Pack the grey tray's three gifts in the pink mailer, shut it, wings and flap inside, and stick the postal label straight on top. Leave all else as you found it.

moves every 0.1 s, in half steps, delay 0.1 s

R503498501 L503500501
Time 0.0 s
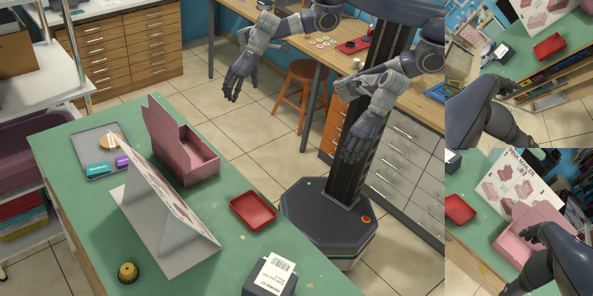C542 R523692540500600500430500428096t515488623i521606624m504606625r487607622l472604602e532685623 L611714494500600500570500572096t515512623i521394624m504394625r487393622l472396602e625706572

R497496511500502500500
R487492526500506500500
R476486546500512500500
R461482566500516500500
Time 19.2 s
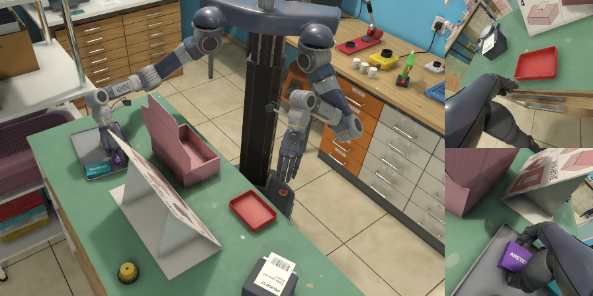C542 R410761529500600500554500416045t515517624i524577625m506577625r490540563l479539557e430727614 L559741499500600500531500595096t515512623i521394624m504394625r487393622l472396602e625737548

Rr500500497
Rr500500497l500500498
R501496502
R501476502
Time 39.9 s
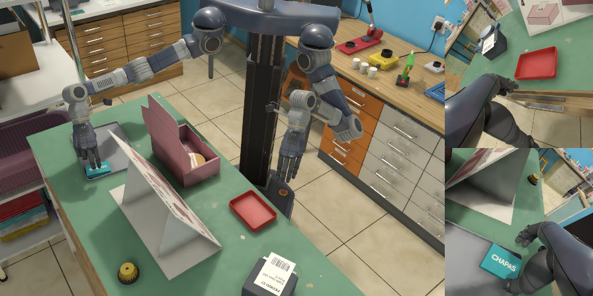C542 R392749514500600500534500406067t515506625i524587626m506588625r490540566l478539560e423709598 L559741499500600500531500595096t515512623i521394624m504394625r487393622l472396602e625737548

R503540501
R502536503
R499526507
R497514515
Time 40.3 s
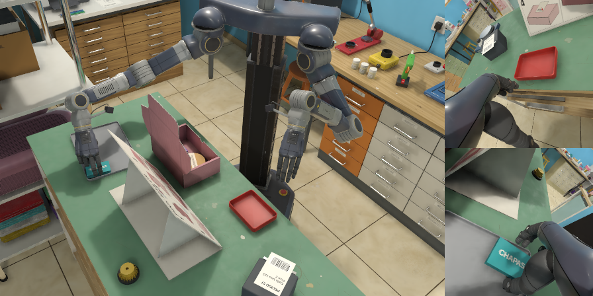C542 R391757514500600500534500406067t515506625i523587626m506588625r490540566l479539560e425712598 L558741499500600500531500595096t515512623i521394624m504394625r487393622l472396602e625737548

R494504522
R493498525
R495500524
R497506515
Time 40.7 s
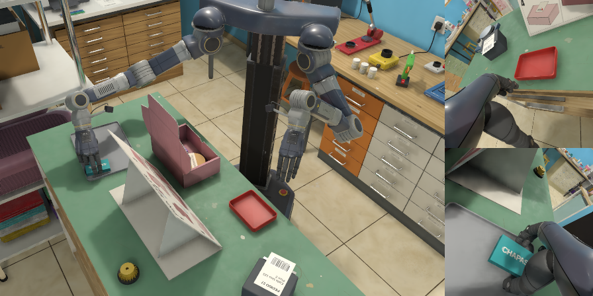C542 R390759518500600500534500406067t515506625i523588626m506588625r490540566l479539560e425714601 L559741499500600500531500595096t515512623i521394624m504394625r487393622l472396602e625737548

R499512507
R501510502
hold
hold
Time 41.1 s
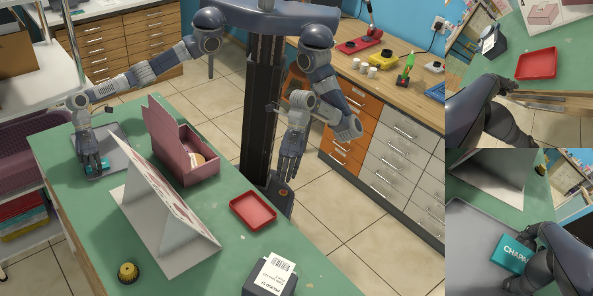C542 R389761519500600500534500406066t515506625i523588626m506588625r490540566l479539560e425715602 L559741499500600500531500595096t515512623i521394624m504394625r487393622l472396602e625737548

Rt500503500i500497500m500496500
Rt500504500i500496500m500495500
Rt500504500
Rt500504500i500496500m500495500
Rt500504500i500496500m500495500
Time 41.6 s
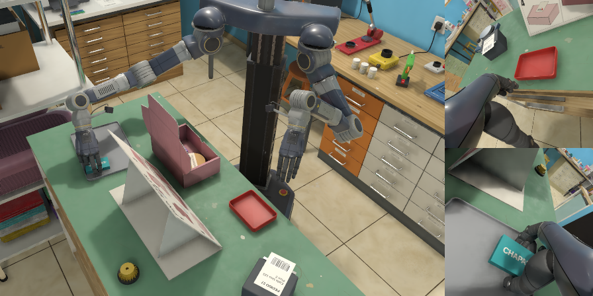C542 R389761519500600500534500406060t515509625i523584626m506584625r490540566l479539560e425715602 L559741499500600500531500595096t515512623i521394624m504394625r487393622l472396602e625737548

Rt500504500i500496500m500495500
Rt500504500i500496500m500495500
Rt500504500i500495500m500499500
Rt500499500i500495500
Rt500501500i500499500m500499500
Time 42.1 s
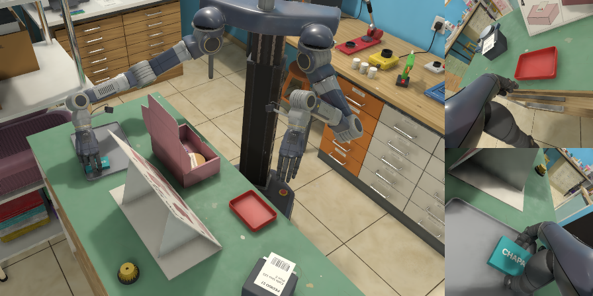C542 R389761519500600500534500406053t515512625i523579626m506579625r490540566l479539560e425715602 L559741499500600500531500595096t515512623i521394624m504394625r487393622l472396602e625737548

Rt500507499i500497499m500496499r500500499l500500499
R502500503t501514499i500495499m500494499r500500497l500500497
Rt501517498i500493499m500492498
Rr500500497l501500497
Rt501517498i499491499m500491498r500500497
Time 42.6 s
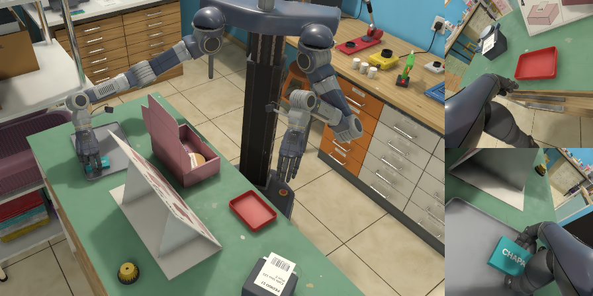C542 R389761519500600500534500406051t515513624i524578625m506578625r490540564l479539558e425715602 L559741499500600500531500595096t515512623i521394624m504394625r487393622l472396602e625737548

Rl501501498
Rr500500497l500500498
R501496502
R501478502t502517498r500501497l500500498
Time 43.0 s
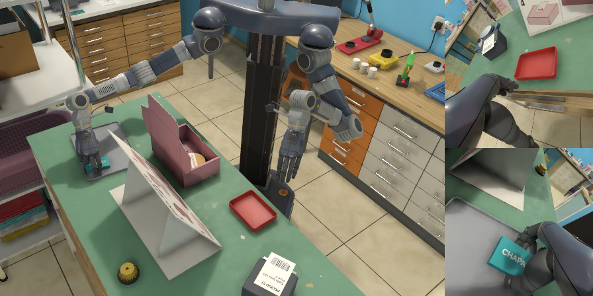C542 R389761519500600500534500406050t515513624i524578625m506578625r490540560l479540555e425715602 L559741499500600500531500595096t515512623i521394624m504394625r487393622l472396602e625737548

R502456503
R510444517
R518446536500498500500r500501498l500501498
R529460567500496500500e495516567
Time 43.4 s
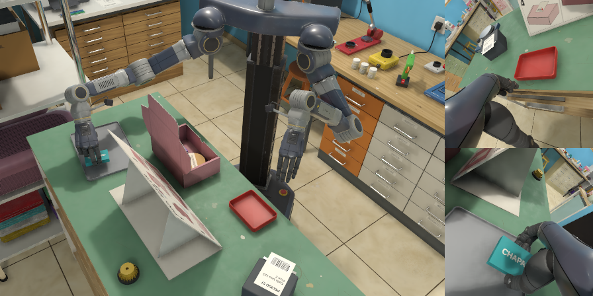C542 R390754521500600500534500406050t515513624i524578625m506578625r490541558l479540553e424714605 L558741499500600500531500595096t515512623i521394624m504394625r487393622l472396602e625737548

R539476593500494500500e504532588
R547484607500494500500r499502499l500501499e517542594
R549486610499492498500e524540590
R552486611501492497500e530536584
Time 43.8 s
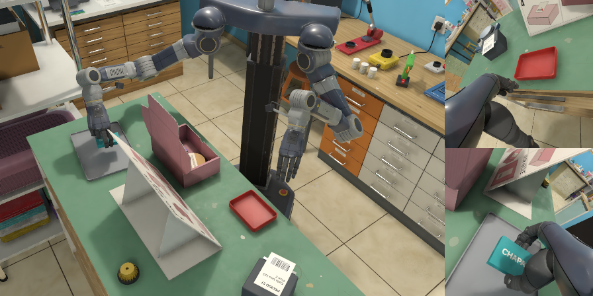C542 R397748538499600500537500407050t515513624i524578625m506578625r490542556l478541551e425720622 L558741499500600500531500595096t515512623i521394624m504394625r487393622l472396602e625737548

R555484609502492499500e535532577
R559482604502492499500e541532571
R566480600501492497500e545530564
R578476589501490497500e547528554
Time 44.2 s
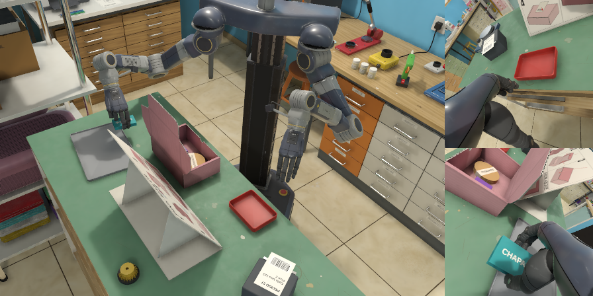C542 R411744564499600499543500410050t515513624i524578625m506578625r490543556l478542551e433728640 L558741499500600500531500595096t515512623i521394624m504394625r487393622l472396602e625737548

R592474572502488499500e543526543
R603472540502488499500e531522522
R610472504501490497500e516516500
R607480467501490497500e498508476
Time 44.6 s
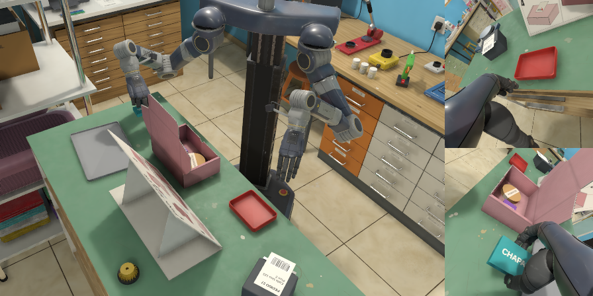C542 R431738576499600499550500413050t515513624i524578625m506578625r490543556l478542551e443734650 L559741500500600500531500595096t515512623i521394624m504394625r487393622l472396602e625737548

R600488441502492499500e480502456
R592494423502494499500e471496441
R584498413501496497500e467492429
R577500408499496498500e466488420
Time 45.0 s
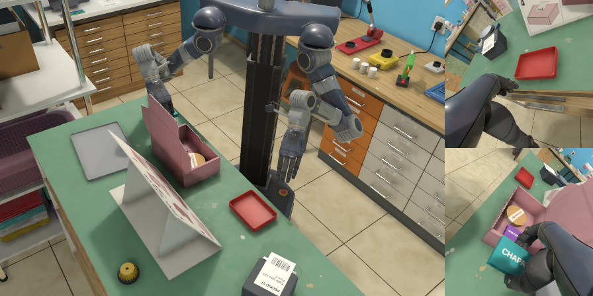C542 R450736565499600501554501416050t515513624i524578625m506578625r490543556l478542551e439735641 L559741499500600500531500595096t515512623i521394624m504394625r487393622l472396602e625737548

R573502406e468484412
R569502403497498499500e474480406
R568504401497498499500
R564504406497498499500
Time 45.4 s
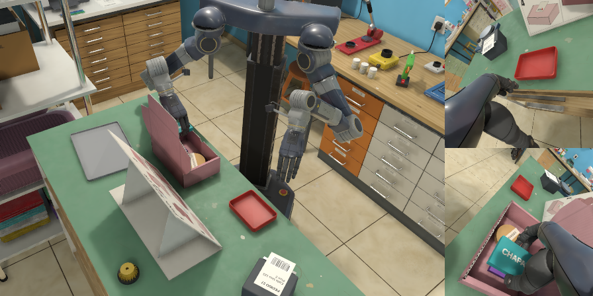C542 R467737541500600501556501417050t515513624i524578625m506578625r490543556l478542551e432731622 L559741499500600500531500595096t515512623i521394624m504394625r487393622l472396602e625737548

R558506416497498499500
R543512441498498501500
R524516466
R510512485
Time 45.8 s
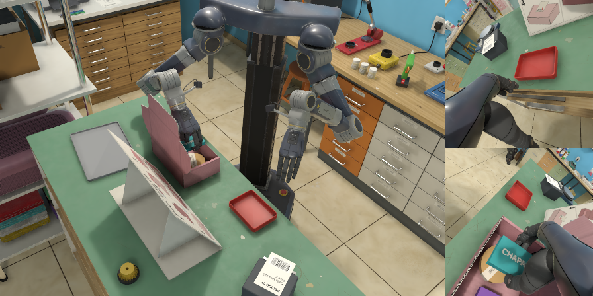C542 R478739525499600501558501418050t515513624i524578625m506578625r490543556l478542551e432728604 L559741499500600500531500595096t515512623i521394624m504394625r487393622l472396602e625737548

hold
hold
hold
R499514503
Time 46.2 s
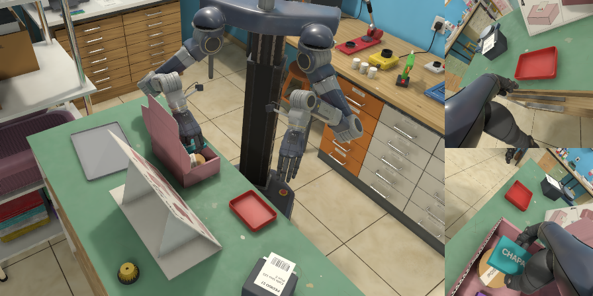C542 R479740524500600500557500418050t515513624i524578625m506578625r490543556l478542551e433728603 L559741499500600500531500595096t515512623i521394624m504394625r487393622l472396602e625737548

R501532502
R501548502e512522521
R501554502
R499548503
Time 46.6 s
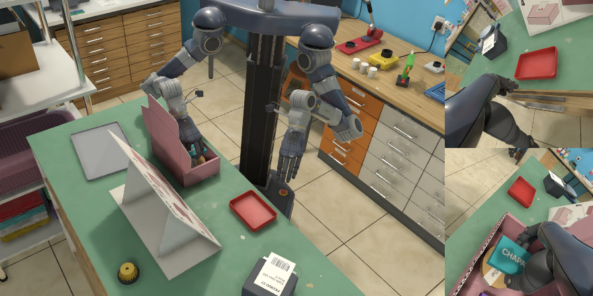C542 R479748524500600500558500418050t515513624i524578625m506578625r490543556l478542551e435731606 L559741499500600500531500595096t515512623i521394624m504394625r487393622l472396602e625737548

R499536503
R499526503
R501522502t500513498i500494499m500494499
R501512502t500504500i500498500m500498500
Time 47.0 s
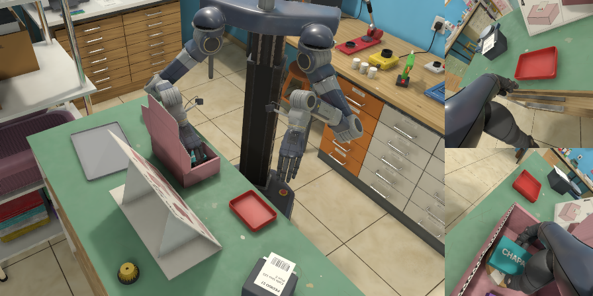C542 R479756524500600500558500418050t515513624i524578625m506578625r490543556l478542551e438736610 L559741499500600500531500595096t515512623i521394624m504394625r487393622l472396602e625737548

Rt500499500i500501500m500501500
Rt500498500i500502500m500502500
Rt500497500i500504500m500503500
Rt500496500i500504500m500504500
Rt500495500i500507500m500507500r500498504l500498504
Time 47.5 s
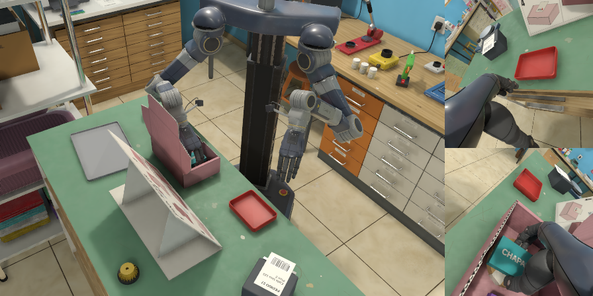C542 R479757524500600500557500418054t515510624i524579625m506579625r490543556l478542551e438737610 L559741499500600500531500595096t515512623i521394624m504394625r487393622l472396602e625737548

Rt500498500r500499504l500499503
Rr500498507l501498506
Rm500502500r500500504l501500503
Rm500501500r500500504l500500503
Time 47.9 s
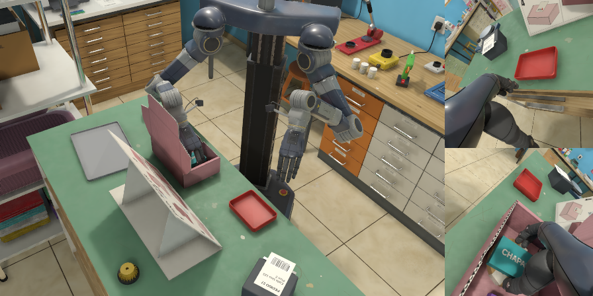C542 R479757524500600500557500418065t515506624i524587625m506586625r490541560l478540555e438737610 L559741499500600500531500595096t515512623i521394624m504394625r487393622l472396602e625737548

Rr500500502l500500502
Rr500500502
Rl501500501
Rr500499501l501500501
R501496502r500499501
R501478502
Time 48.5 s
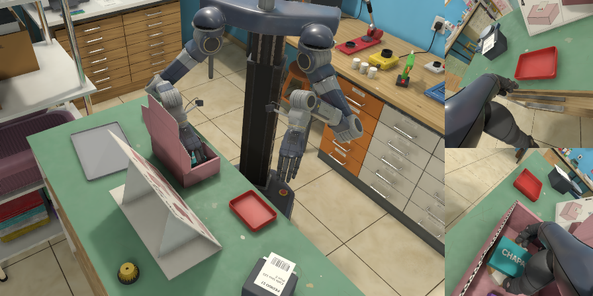C542 R479757524499600500557500418065t515507624i524587625m506587625r490541565l478540558e438737610 L559741499500600500531500595096t515512623i521394624m504394625r487393622l472396602e625737548

R501454502r500500501
R501432502
R501418502e470454464
R501412502e469446462
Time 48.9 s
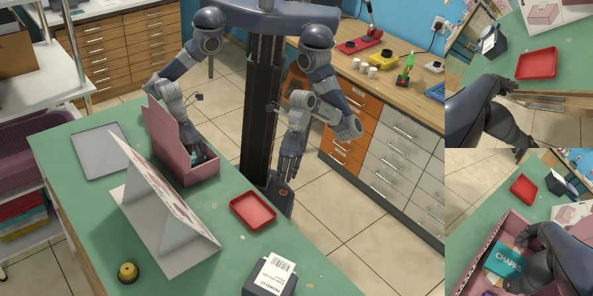C542 R479748524499600500557500418065t515507624i524587625m506587625r490540566l479540559e435733607 L559741499500600500531500595096t515512623i521394624m504394625r487393622l472396602e625737548

R501414502e474448462
R501428502e481458467
R501448502e487468477
R501472502 L501498502
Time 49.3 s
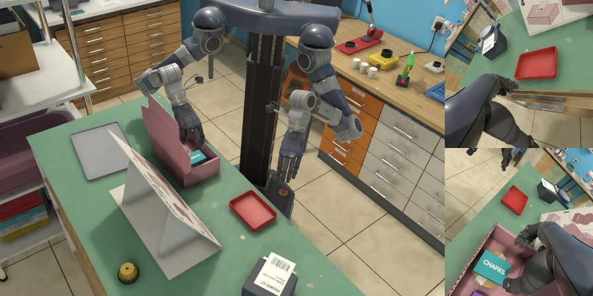C542 R479732524499600500557500418065t515507624i524587625m506587625r490540566l479540559e430722599 L559741499500600500531500595096t515512623i521394624m504394625r487393622l472396602e625737548

hold
hold
hold
B498502496
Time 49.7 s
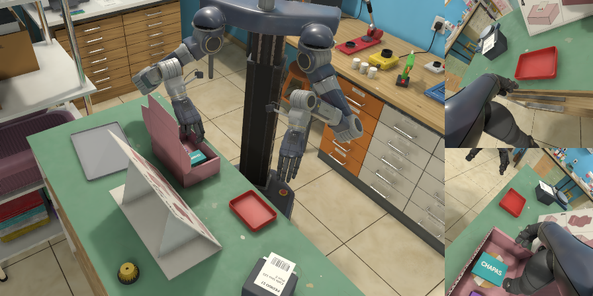C542 R479727524499600500557500418065t515507624i524587625m506587625r490540566l479540559e429720598 L559741499500600500531500595096t515512623i521394624m504394625r487393622l472396602e625737548

B492506486
B484513472
B476520457
B470526445
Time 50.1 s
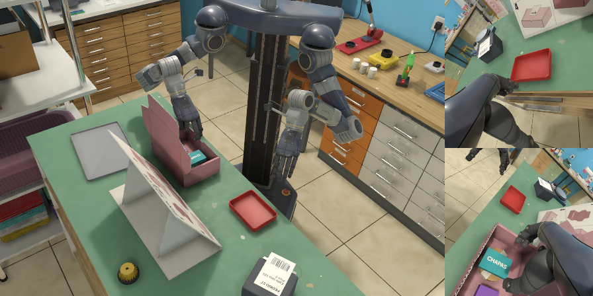C542 R477727529500600500554501416065t515507624i524587625m506587625r490540566l479540559e432720605 L556741501500600500535500594096t515512623i521394624m504394625r487393622l472396602e625737547

B465530436
B462533431
B462534429
B463534430
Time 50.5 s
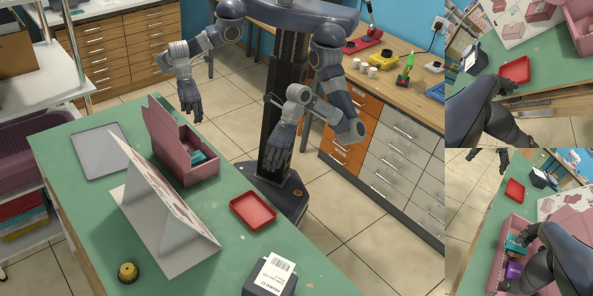C542 R479727557500600500535500406065t515507624i524587625m506587625r490540566l479540559e447720636 L550741513500600500554500584096t515512623i521394624m504394625r487393622l472396602e627737543

B465531434
B469527443
B475521454
B482515467
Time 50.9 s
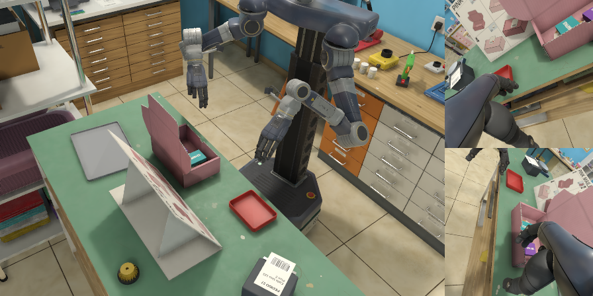C542 R485727577499600500518500402065t515507624i524587625m506587625r490540566l479540559e469720665 L547741522500600500568500574096t515512623i521394624m504394625r487393622l472396602e627736538

B491508482
hold
hold
hold
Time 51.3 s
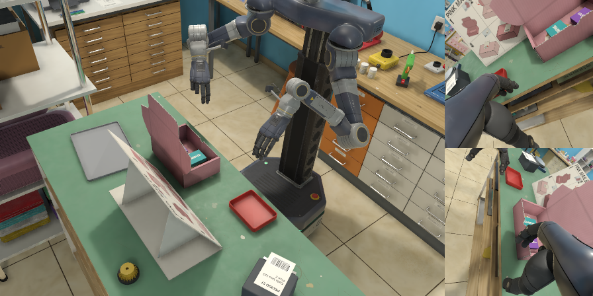C542 R487727585499600500512500401065t515507624i524587625m506587625r490540566l479540559e478720673 L546741525500600500572500569096t515512623i521394624m504394625r487393622l472396602e627736537

hold
hold
hold
hold
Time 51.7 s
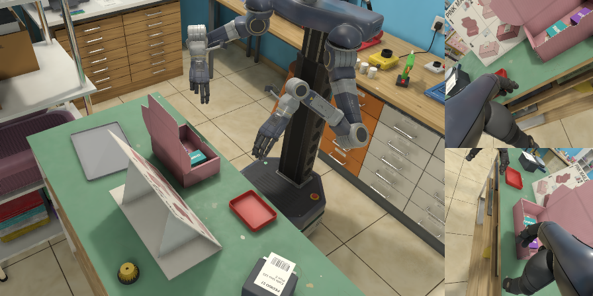C542 R487727585500600500512500401065t515507624i524587625m506587625r490540566l479540559e478720673 L546741525500600500572500569096t515512623i521394624m504394625r487393622l472396602e627737537

hold
hold
hold
hold
Li501500500r500508501l500501501
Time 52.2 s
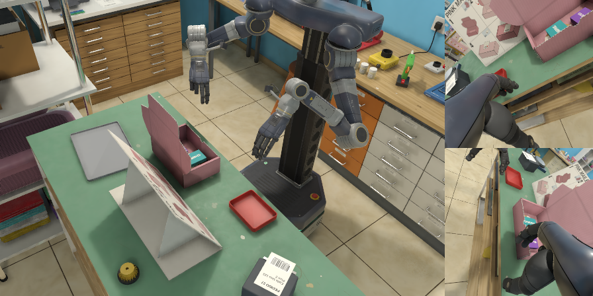C542 R487727585500600500512500401065t515507624i524587625m506587625r490540566l479540559e478720673 L546741525500600500572500569096t515512623i521394624m504394625r487393622l472396602e627737537

Li502500500m501500500r500538496l502520507
Li502500500m502500500r502563471l505552498
Lr502552450l507562471
Lr502525452l505539452
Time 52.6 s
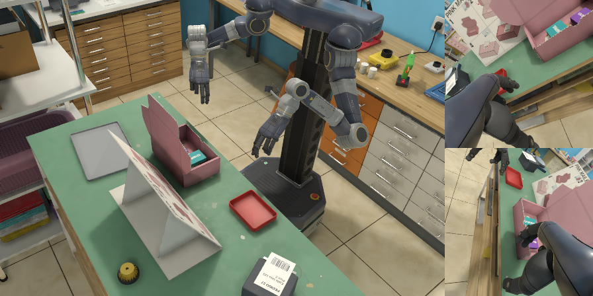C542 R487727585500600500512500401065t515507624i524587625m506587625r490540566l479540559e478720673 L546741525500600500572500569096t515512623i523395624m505394625r488449605l475436606e627737537

Lr501504474l502512464
Ll500499484
hold
R494496501498504497500t500503500i500498500m500499500 L497494502498502501500t500497501i500503501m500501500r500499499l500500497
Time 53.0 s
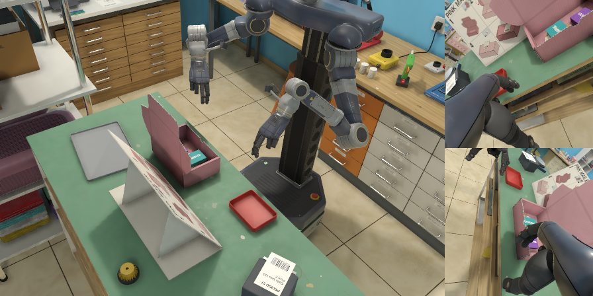C542 R487727585500600500512500401065t515507624i524587625m506587625r490540566l479540559e478720673 L546741525500600500572500569096t515512623i523394624m506394625r490460567l478461562e627737537

R482492501495514491500t500508500i500496500m500496500r500500498l500500499 L485486502498504504500t500491502i500506502m500504500r500499498l501500497
R466486501490524483500t500501500i500499500m500499500r500500499l500499500 L476478502497504506500t500496501i500504501m500505500r500500499l500500499
R451482498487532477500t500505500i500496500m500496500 L474476503495506507500t500490502i500507501m500507500r500500499l500500499
R439480498485538474500t499500500i500498500r500500501l500500501 L471474502494506506500t500499500i501501500m500503500r500500501l500500501
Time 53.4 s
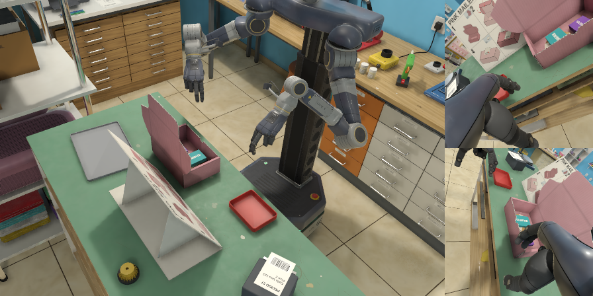C542 R482725584509599495499495400059t515511625i524584625m506585625r490540565l479539559e479721674 L542738525497600498574504567092t515506625i523400626m506398625r490460565l479461559e625735535

R432480493482540473500t500504500i500498500m500498500 L468472500494504506500t500492501i500502500m500504500r499500500l501500500
R425480490482540473500t500501500i500498500m500498500 L461468499496504505500t500483501i500506501m500508500r500500498l501499498
R421480487484540472500t500504500i500497500m500498500e500500500 L451462498496504505500t500500499i500503499m500503500r500500501l501500500
R419480484484540472500t500501500m500497500 L439456498t500503498m500503500r500500501l500500501
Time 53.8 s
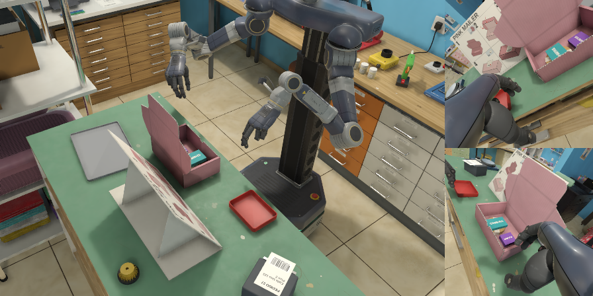C542 R467720581525594477468486406053t515514625i524581625m506582625r490540566l478539560e481724676 L533731525493600495576509564072t515493626i523406627m506406625r490460565l479461558e619731531

R420480481484540472500t500504500i500498500 L429450497499502503500i500500499
R423482477482540473500t500501500i500498500m500497500 L422444496t500499499i500504500m500505500e424440472
R427484473483540475500t500504500i500497500 L414438494t500491501i500505501m500505500r500500499l500500499e415430477
R432484465485540474500t500501500m500497500 L406434493t501480500i500510500m500510499r500500497l501500497e410428487
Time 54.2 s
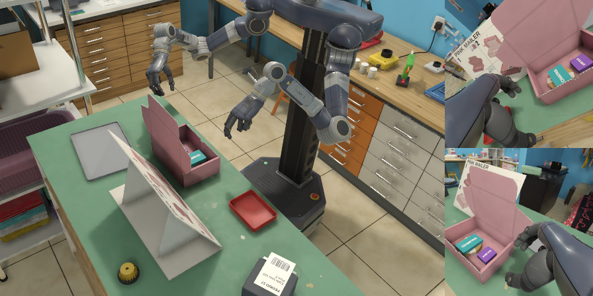C542 R449716576534584457438486423047t515517625i524578625m506578625r490540566l478539560e480724673 L517720524492600494577510563074t515498624i523408626m506409625r490460566l479461560e604720524

R436482460484540472500t500505499i500498500 L404434493t500497500i500503500m501503500r501500500l501500500e409428499
R439484457482540473500t500501500i500498500m500498500 L404436493t500501499i500502499m501503500r500500501l500500501e417430508
R444484454483540475500t500504500i500498500m500498500 L408438492498500504500t499505500i500501500
R453486458485534478500t500499500 L411440493496502505500t500499500i500504500m500504500
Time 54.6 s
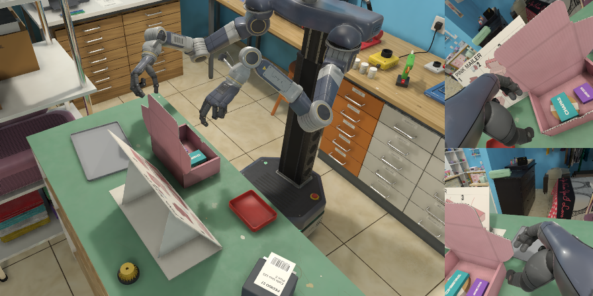C542 R434713566535570438416493446041t515520624i524575625m506576625r490540566l478539560e478722667 L495706522492600494577510563060t515490624i523414625m507415625r490460566l479461559e584704523

R466490469488526484500 L414442491496502505500t500497500i500502500m500502500
R482492480494516490500 L419444491494504506500t501486499i500506500m499506499r500500498l501500498
R495496491498508497500 L422446492495506507500t500496500m500504500r500500501l501500500
L423450491493506508500t499497500i500505500m500504500r500500501
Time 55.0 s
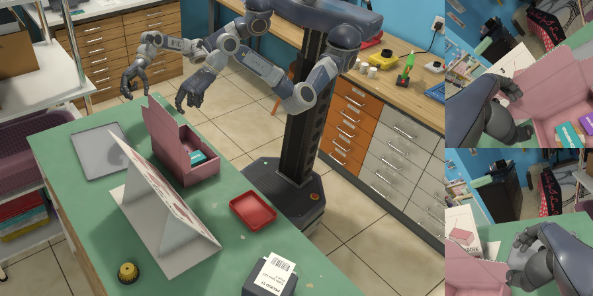C542 R427711560532561428408500460040t515519624i524575625m506574625r490540566l478539560e477720661 L476694521489599492578513561048t516482624i523419626m506420625r490460565l479461559e569690530

L423452491493504508500t499498500i500502500r500500501l500500501
L432456490492504507500t500486498i500506499m500506499r500500498l500500498
L448466493494504506500t500499500i500503500m500503500r501500500l500500501
L468480493496502505500t501494499i500505500m500504500r500500499l501500500
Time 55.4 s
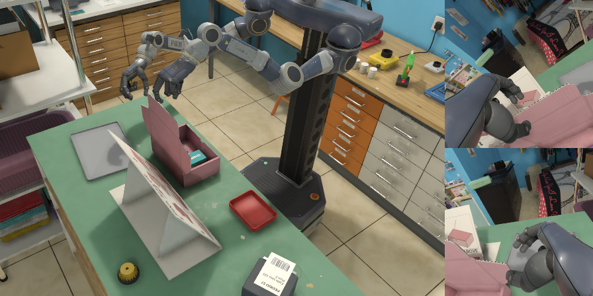C542 R427711560531561427408500461040t515519624i524575625m506574625r490540566l478539560e478720661 L459684519485598489580519557035t515475623i523425625m506425624r490460565l479461559e558678540

L490492494t500506501i500500501m500500501r500500501l500500501
L504498495
Li500499500
hold
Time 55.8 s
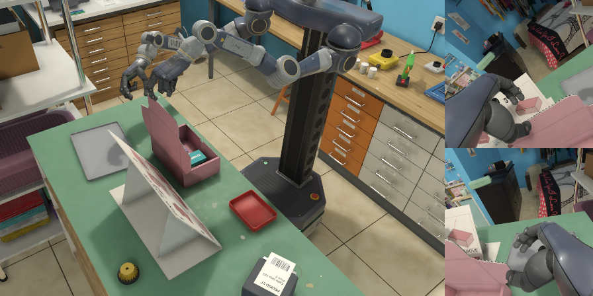C542 R427711560531561427408500461040t515519624i524575625m506574625r490540566l478539560e478720661 L456682519483598488580520556037t515479624i523426626m506426625r490460566l479461560e555674544

hold
hold
R504496500
R504496500 L506500499
hold
